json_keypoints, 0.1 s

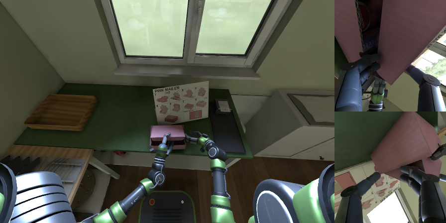R 508 -146 83, 57 76 -33, -67 65 35, 42, tips 0 -30 145, 12 29 147, -12 29 147. L 455 -16 120, 86 -38 -35, 44 17 88, 45, tips 0 33 146, 12 -29 147, -12 -29 147. Base. Head 0 52. Camera 104 0 855, 61 0 -79, 0 -100 0
{"right": {"points": [440.5, -236.6, 122.4, 529.3, -166.1, 72.1, 487.6, -125.4, 94.2], "thumb": [0.0, -30.2, 145.3], "index": [11.5, 29.4, 146.6], "middle": [-11.5, 28.8, 146.6]}, "left": {"points": [352.3, 28.8, 162.0, 469.2, -11.0, 148.3, 440.9, -21.8, 91.0], "thumb": [0.0, 32.7, 146.1], "index": [11.5, -29.4, 146.6], "middle": [-11.5, -29.1, 146.6]}, "base": [0.0, 0.0, 0.000], "head": [0.001, 0.909]}

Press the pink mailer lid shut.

{"right": {"points": [439.4, -235.7, 118.4, 526.8, -164.5, 67.8, 487.3, -125.8, 88.2], "thumb": [0.0, -29.7, 145.3], "index": [11.5, 22.5, 145.7], "middle": [-11.5, 28.7, 146.7]}, "left": {"points": [345.3, 23.6, 153.0, 462.9, -11.5, 138.6, 437.0, -28.1, 88.2], "thumb": [0.0, 27.8, 145.1], "index": [11.5, -27.2, 146.4], "middle": [-11.5, -28.2, 146.0]}, "base": [-0.1, 0.2, 0.000]}
